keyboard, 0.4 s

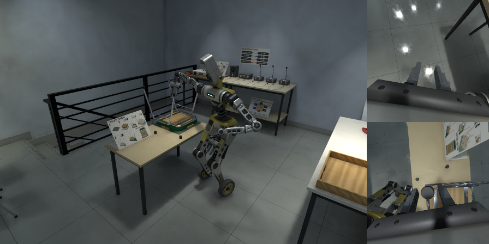R -94 651 2214, -20 93 -32, -85 0 52, 48. L 226 1000 1642, -47 85 -23, -44 0 90, 34. Base. Camera 1720, 0 40 92, 100 0 0

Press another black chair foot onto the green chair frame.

R> a11 r28 s2
